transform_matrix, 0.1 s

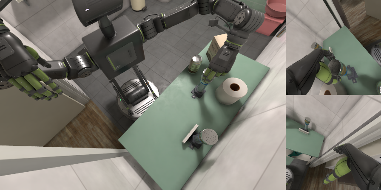R 277 -256 450, 0 0 -100, 100 0 0, 96, tips 15 -12 123, 21 106 124, 4 106 125, -13 107 122, -28 104 102. L 465 281 207, 0 0 -100, -38 93 0, 65, tips 15 -7 125, 24 -86 125, 7 -86 125, -10 -42 58, -22 -41 52. Camera 615 -92 743, -40 10 -91, 52 84 -14
right matrix: 0.001 1.000 -0.002 0.277 1.000 -0.001 0.000 -0.256 0.000 -0.002 -1.000 0.450; gripper: 0.096; thumb: 0.015 -0.012 0.123; index: 0.021 0.106 0.124; middle: 0.004 0.106 0.125; ring: -0.013 0.107 0.122; little: -0.028 0.104 0.102
left matrix: -0.927 -0.375 0.003 0.465 -0.375 0.927 -0.002 0.281 -0.002 -0.003 -1.000 0.207; gripper: 0.065; thumb: 0.015 -0.007 0.125; index: 0.024 -0.086 0.125; middle: 0.007 -0.086 0.125; ring: -0.010 -0.042 0.058; little: -0.022 -0.041 0.052

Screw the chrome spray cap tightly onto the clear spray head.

right matrix: 0.002 1.000 -0.001 0.276 1.000 -0.002 0.000 -0.256 0.000 -0.001 -1.000 0.451
left matrix: -0.739 -0.673 0.004 0.465 -0.673 0.739 -0.001 0.281 -0.002 -0.003 -1.000 0.209; gripper: 0.067; thumb: 0.015 -0.006 0.124; index: 0.024 -0.088 0.125; middle: 0.007 -0.087 0.125; ring: -0.010 -0.041 0.063; little: -0.021 -0.040 0.057
